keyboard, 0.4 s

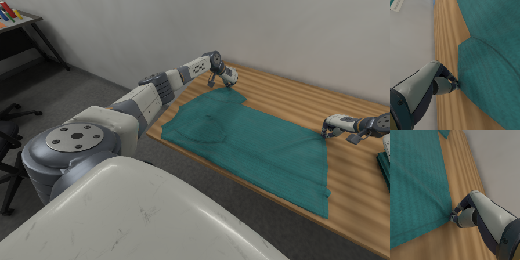R 571 537 362, 17 98 6, -34 0 94, 0, tips 15 39 125, 17 49 125, 7 45 63, -10 43 56, -22 42 51. L 190 537 702, 10 88 46, -98 0 22, 0, tips 15 -43 125, 16 -56 127, 6 -45 63, -10 -43 56, -22 -42 51. Base. Head 39 54. Camera 560, 0 81 58, 100 0 0

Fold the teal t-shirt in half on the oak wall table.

R> a3 r14 s7 L> a5 r18 s8
